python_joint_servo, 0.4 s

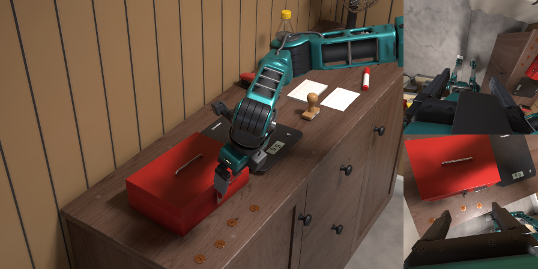R joints 69 62 -67 84 -114 115 113, 425 -477 146, -28 -33 -90, -96 16 24, 94. L joints 131 6 -100 74 -49 97 -113, 409 -23 407, 0 0 -100, 0 -100 0, 94. Torso joints 201. Camera 1205 24 853, -66 -50 -55, -59 81 -2
right.servo_j([1.211, 1.088, -1.174, 1.460, -1.984, 2.010, 1.968])
right.gripper.move(0.094)
left.servo_j([2.292, 0.107, -1.748, 1.293, -0.859, 1.689, -1.975])
left.gripper.move(0.094)
torso.move(0.201)

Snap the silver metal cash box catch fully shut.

finish()
